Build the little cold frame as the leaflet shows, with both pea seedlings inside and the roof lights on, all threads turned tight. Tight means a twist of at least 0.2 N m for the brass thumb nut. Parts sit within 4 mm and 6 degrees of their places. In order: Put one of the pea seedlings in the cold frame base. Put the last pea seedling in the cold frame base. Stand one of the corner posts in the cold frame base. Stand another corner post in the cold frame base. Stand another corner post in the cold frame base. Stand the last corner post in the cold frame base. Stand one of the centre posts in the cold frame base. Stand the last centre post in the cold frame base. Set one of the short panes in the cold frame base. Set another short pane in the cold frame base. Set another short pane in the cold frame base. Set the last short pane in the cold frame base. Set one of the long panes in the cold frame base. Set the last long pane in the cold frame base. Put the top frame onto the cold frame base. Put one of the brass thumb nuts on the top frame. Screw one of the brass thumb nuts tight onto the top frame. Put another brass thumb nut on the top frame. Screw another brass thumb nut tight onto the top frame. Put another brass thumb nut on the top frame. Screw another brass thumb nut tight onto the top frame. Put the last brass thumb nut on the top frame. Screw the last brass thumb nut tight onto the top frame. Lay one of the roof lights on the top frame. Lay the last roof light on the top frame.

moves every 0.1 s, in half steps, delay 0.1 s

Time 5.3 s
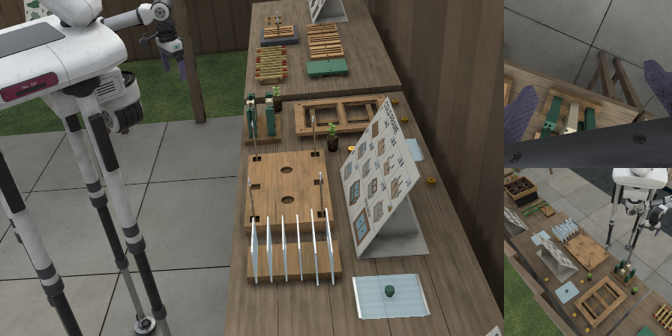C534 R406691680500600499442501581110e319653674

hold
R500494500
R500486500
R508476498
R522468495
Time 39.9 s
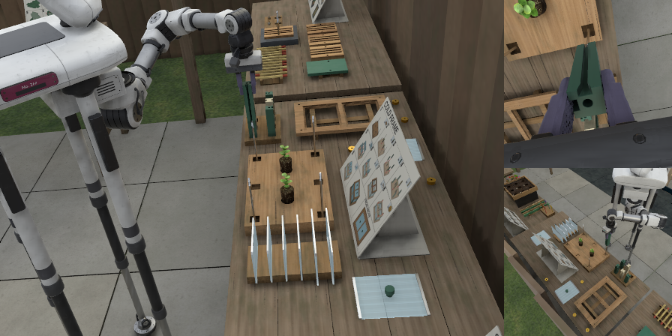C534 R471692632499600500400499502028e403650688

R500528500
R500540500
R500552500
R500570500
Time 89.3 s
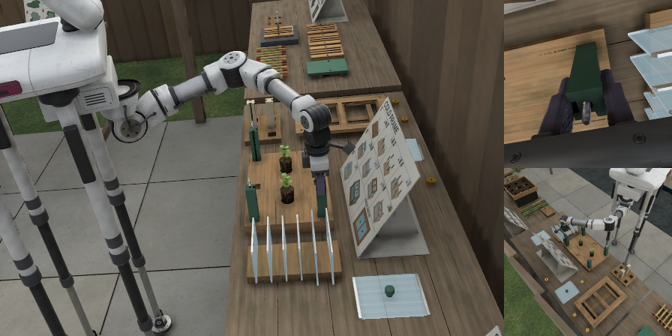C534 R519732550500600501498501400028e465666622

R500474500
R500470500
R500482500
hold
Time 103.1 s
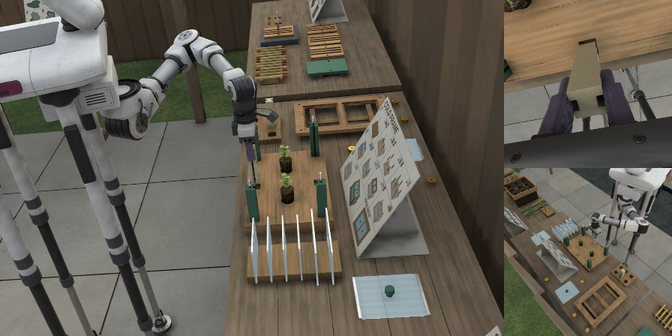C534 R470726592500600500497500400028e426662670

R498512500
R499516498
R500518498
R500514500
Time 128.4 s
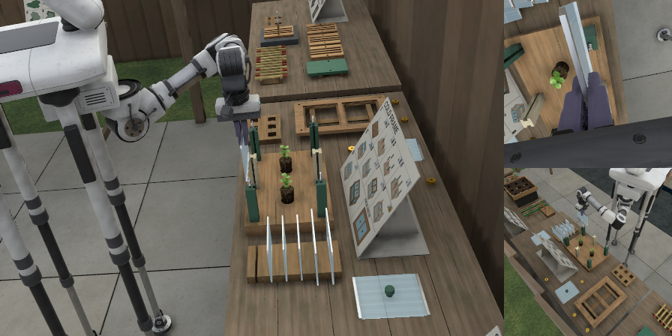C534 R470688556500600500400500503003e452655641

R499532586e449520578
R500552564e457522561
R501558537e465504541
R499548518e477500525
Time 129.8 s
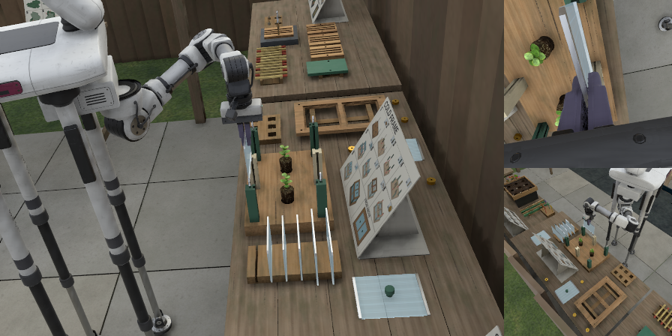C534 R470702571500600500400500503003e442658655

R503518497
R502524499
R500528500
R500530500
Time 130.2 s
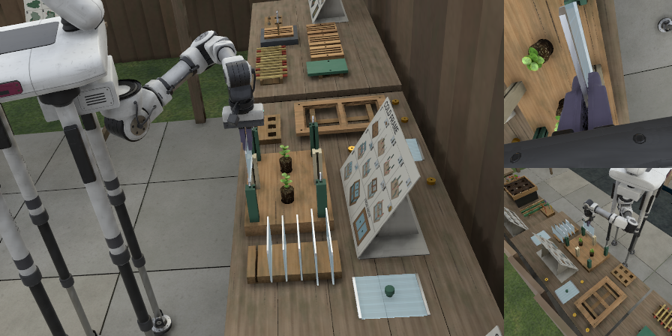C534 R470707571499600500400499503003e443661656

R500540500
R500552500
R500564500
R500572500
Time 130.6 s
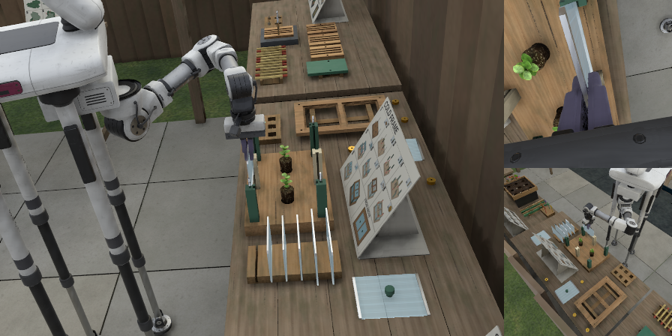C534 R470720571499600500400499503003e444665656

R500572500
R500564500
R500550500
R500536500
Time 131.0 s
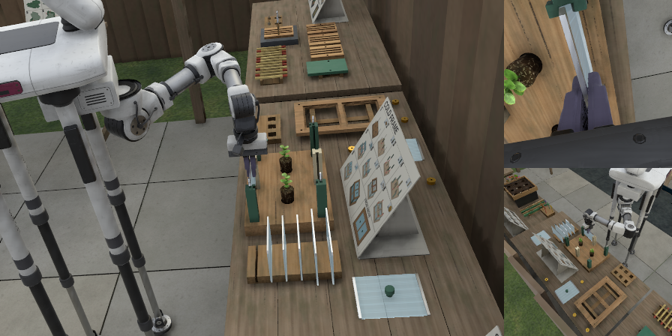C534 R470732571499600501400499503003e445672657

R500522500
R500510500
R500504500
hold
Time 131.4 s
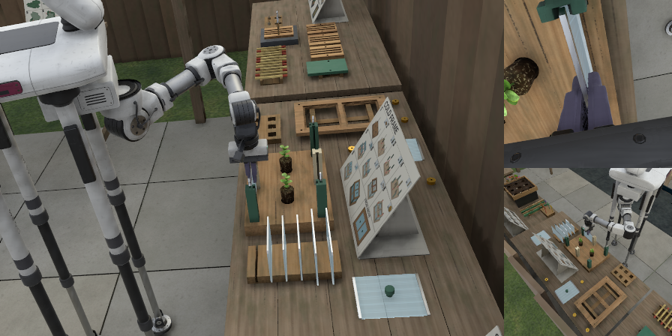C534 R470735571499600501400499503003e445673657

hold
R500502500500500500540
R500502500500500500540
R500502500500500500540
R500502500500500500540
R500500500500500500528
hold
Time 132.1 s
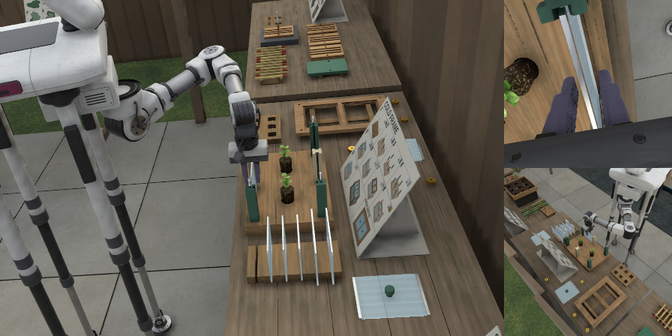C534 R470735571499600501400499503037e445673657

hold
hold
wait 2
R500492500
R500478500
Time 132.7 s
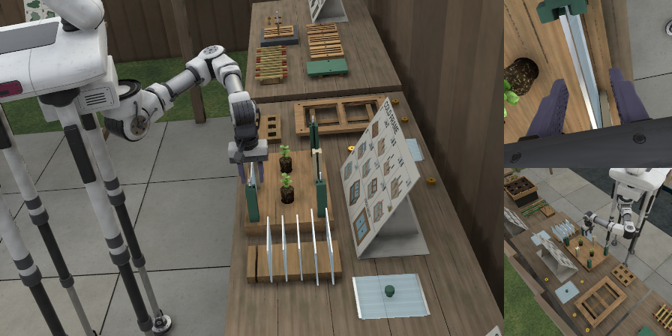C534 R470734571499600501400499503044e445673657

R501456496
R505436489
R513424466
R518424445
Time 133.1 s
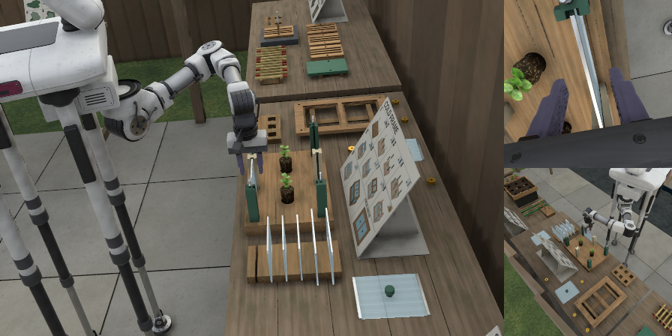C534 R471722568499600501400499503044e446666654

R527442420
R533466405
R537488396498500500500e557492405
R537500394e554504402
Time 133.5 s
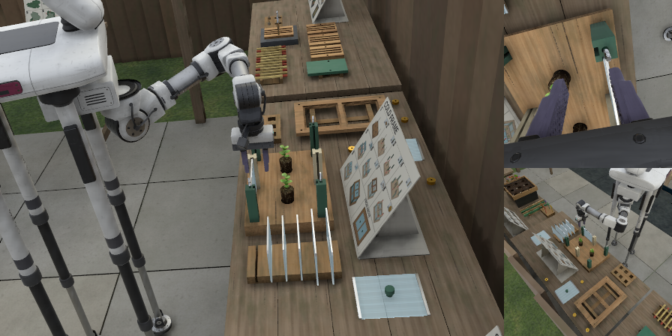C534 R478713549499600501400499503044e457661636

R537504394
R537504394
R535508395499500498500
R536518400
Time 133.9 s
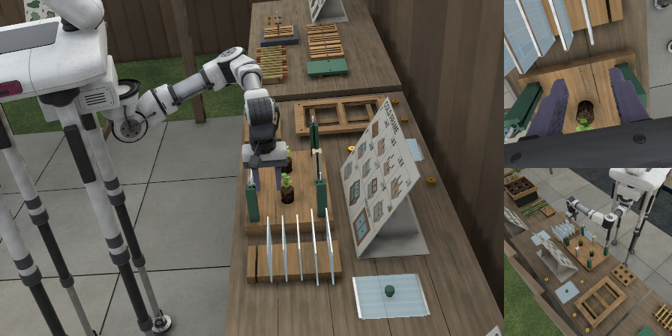C534 R486715523499600500400499503044e466661613

R532540415
R525558434
R514562460
R507556481
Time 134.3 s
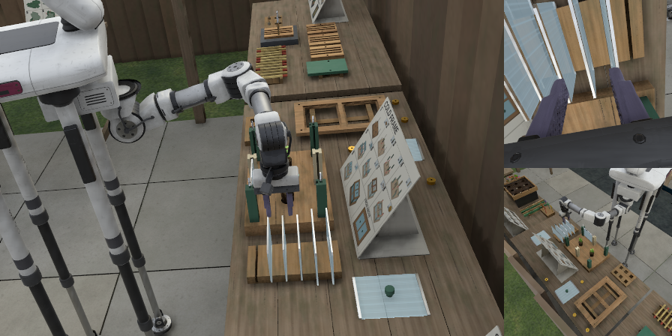C534 R490724511499600501400499503044e469667599

R503538495
R502518500
hold
R500502500
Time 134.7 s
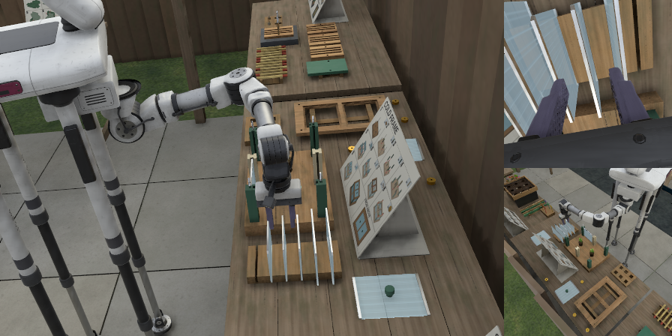C534 R491729511500600500400500503044e470669598

R500502500
hold
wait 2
R500506500500500500478
R500514500
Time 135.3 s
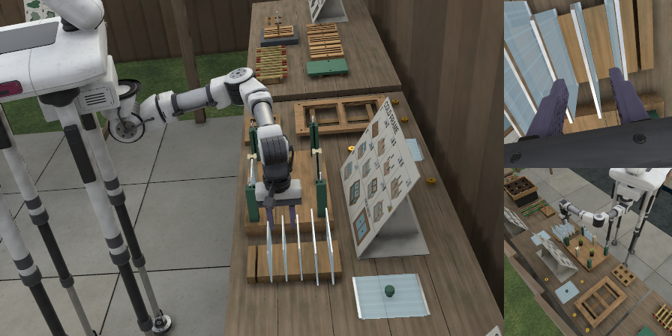C534 R491730511500600500400500503044e470670599

R500526500502500500500
R502536500
R502542500502500500500
R500542502
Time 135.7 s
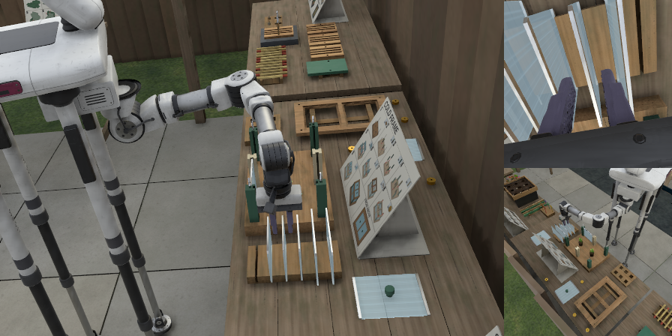C534 R491736511500600501400500503022e470673598

R500534502
R500524502
R500514500
R500508498
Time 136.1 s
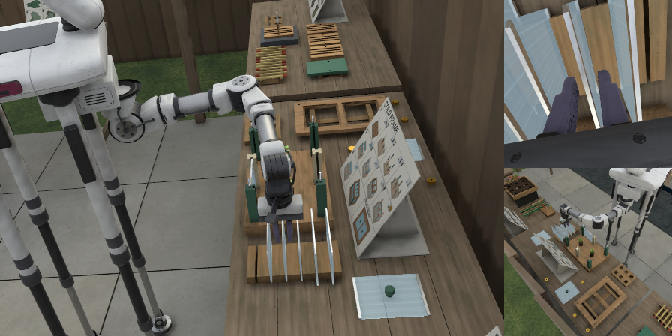C534 R491743511499600502400499503022e471676598

hold
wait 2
R500500500500500500478
hold
hold
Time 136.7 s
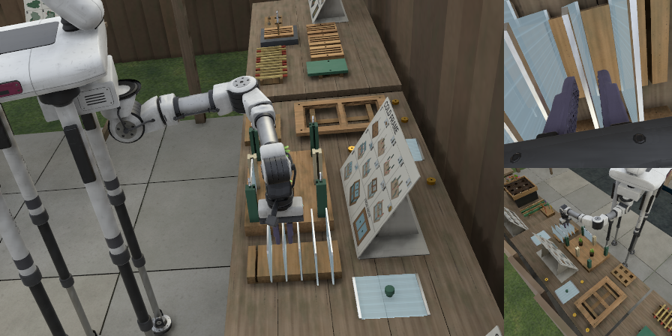C534 R491743511500600502400500503022e471676598

hold
hold
hold
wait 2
R500490500
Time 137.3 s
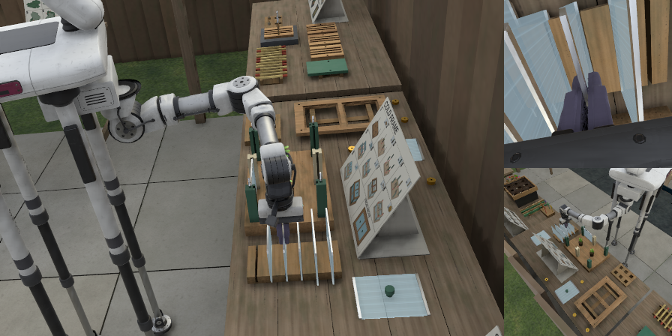C534 R491743511499600502400499503003e471676598

R500478502
R500454502
R501434504
R504416517
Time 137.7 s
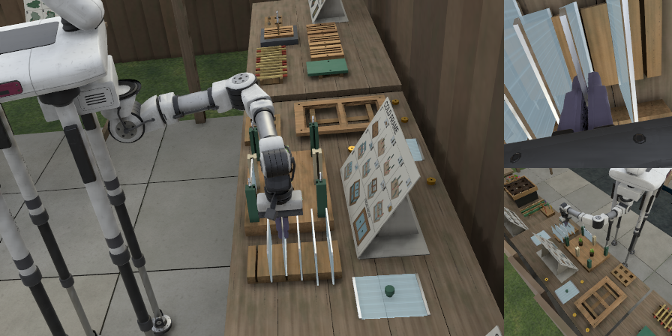C534 R491734512500600501400500503003e470671598

R509406531
R515410553
R521424571
R525444587
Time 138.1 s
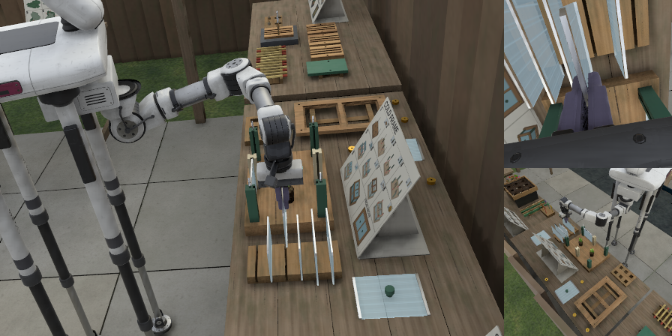C534 R494716522500600501400500503003e467662607

R529460596
R530468603
R531474605
R531476605
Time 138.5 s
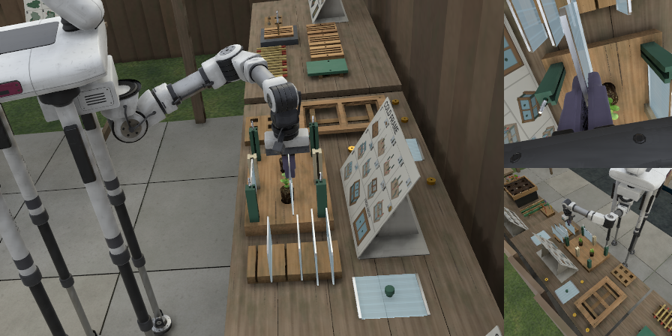C534 R501707546499600501400499503003e462659624

R531476605
R531476603500500498500
R531476603
R531476605
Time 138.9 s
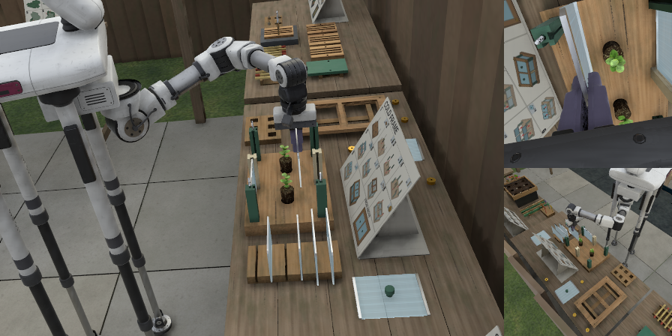C534 R508702569500600500400500503003e455659638

R531474605
R531476603
R531476603
R531476603
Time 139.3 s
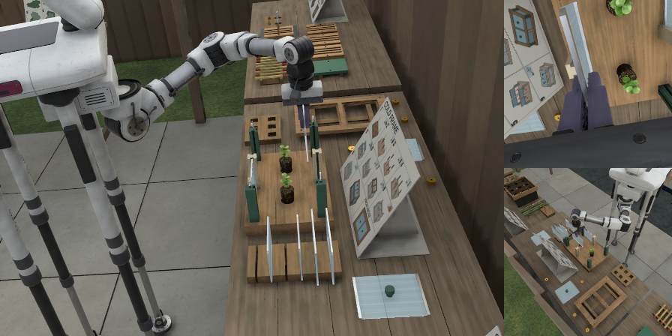C534 R514698588500600500400500503003e449658647

R531478599
R527492587
R522512574
R514530549
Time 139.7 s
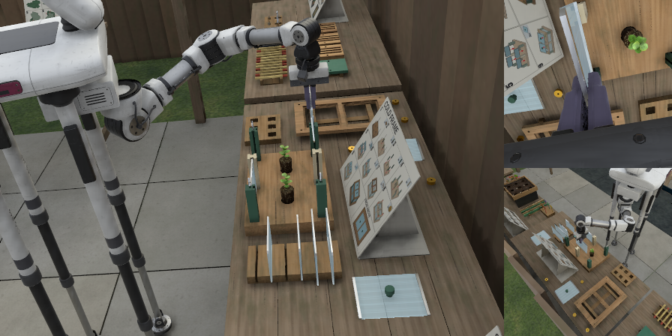C534 R519696607500600500400500503003e445659652

R506538524
R502530507
R502516500
R500506500
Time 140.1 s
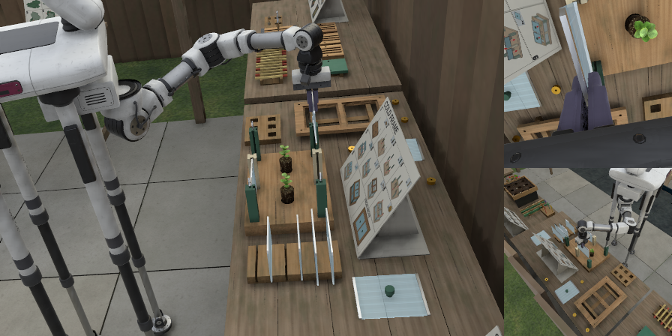C534 R520702610500600500400500503003e444662654

hold
hold
hold
R500504500500500502500
R500510500
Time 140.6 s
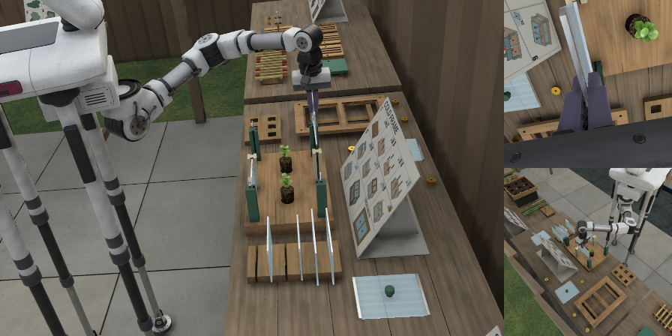C534 R520702610499600500400499503003e444662654

R502518499500500502500
R500524498
R500528500e503522505
R500530502
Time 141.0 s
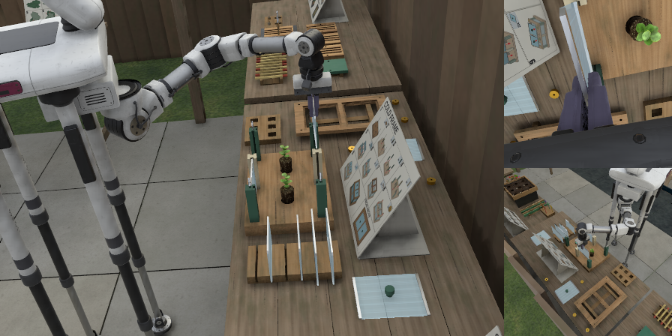C534 R520707610499600500400498503003e445665655

R500542500
R500554500
R500566500
R502572500
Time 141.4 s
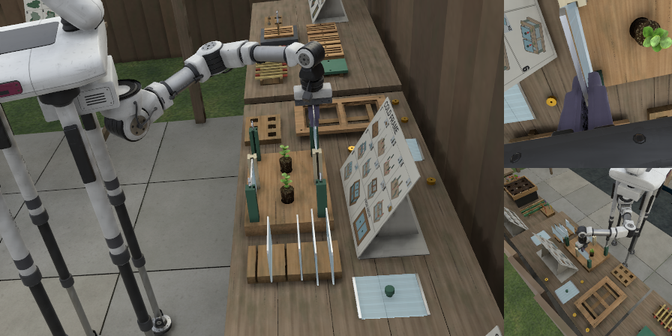C534 R520718610498600500400498503003e445671657

R502570500
R500562500
R500550500
R500536498
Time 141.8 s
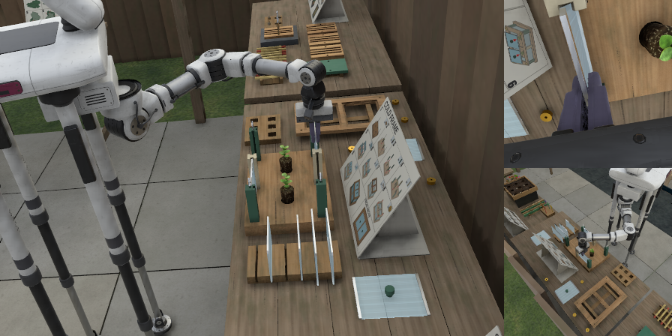C534 R521732610498600500400498503003e445677658

R500522500
R500510500
R500504500
hold
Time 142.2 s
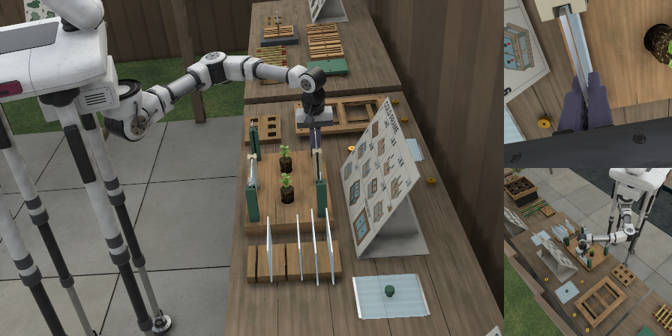C534 R520735610499600501400499503003e445679658

hold
R500502500498500501540
R500502500498500501540
R500502500498500500540
R500504500500500500540
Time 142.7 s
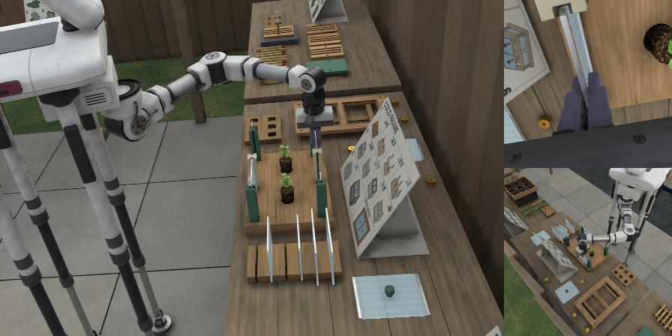C534 R520735610498600500400498503003e445679658

R500504500500500500540
R500502500498500500540
R500502500498500500540
R500502500500500502534
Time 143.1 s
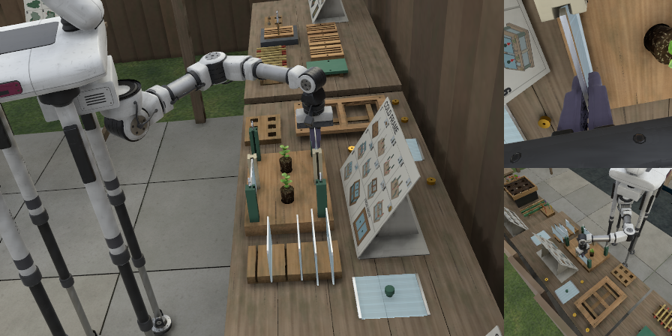C534 R521735610499600500400499503024e445679658

hold
R500500498500500500500
hold
hold
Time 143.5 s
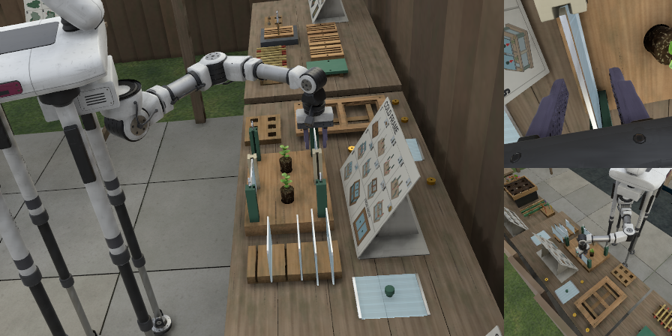C534 R521735610498600500400498503044e445679658

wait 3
R500490500
R498476500
R498454493
R494438484
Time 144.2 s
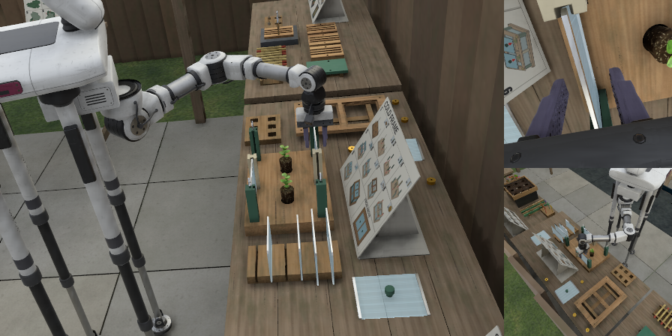C534 R520732610498600500400498503044e445676658

R484434459
R472442433
R463466412
R459486401
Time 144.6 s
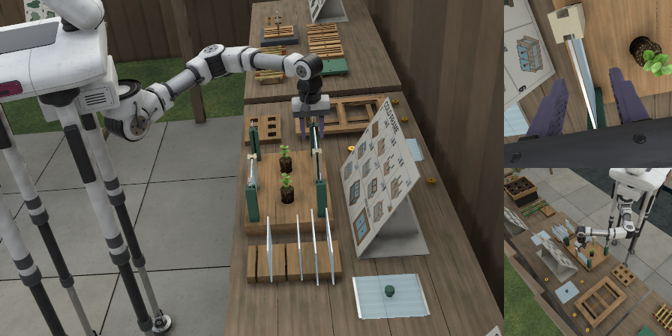C534 R516719599499600500400499503044e447670654

R459500395
R459502395498500500500
R457502394
R457502394
